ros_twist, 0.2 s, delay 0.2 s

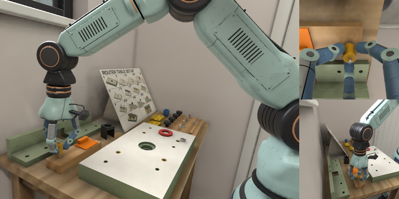R 537 114 37, 0 1 -100, 59 81 1, 22, tips 0 -17 147, 18 10 146, -18 10 146. Base. Camera 167 481 312, 29 -93 -23, -94 -32 10

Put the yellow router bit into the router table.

twist: {linear: {x: 0.000, y: 0.000, z: 0.000}, angular: {x: 0.00, y: 0.00, z: 0.00}}
gripper: {position: 0.003}
thumb: {thumb_x: 0.000, thumb_y: 0.018, thumb_z: -0.003}
index: {index_x: 0.006, index_y: 0.003, index_z: -0.004}
middle: {middle_x: -0.007, middle_y: 0.001, middle_z: -0.003}
cmd_vel: {linear: {x: 0.000, y: 0.000}, angular: {z: 0.00}}
